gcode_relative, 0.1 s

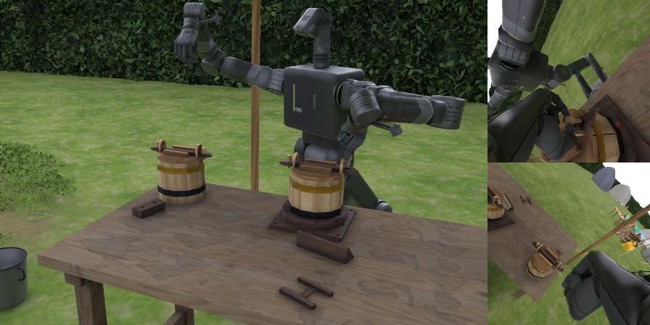R 416 -299 454, 0 0 -100, 76 65 0, 0, tips 22 44 80, 18 48 125, 6 44 75, -10 40 66, -22 39 60. L 278 388 220, 17 -33 -93, 86 51 -2, 3, tips 17 -33 106, 18 -59 108, 7 -45 62, -10 -43 56, -22 -42 50. Base. Camera 1320 1276 638, -56 -77 -31, -81 59 0

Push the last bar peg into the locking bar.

T2 G91 G1 X0.3 Y0.1 Z-1.2 A0.0 B0.0 C0.0 S0.0
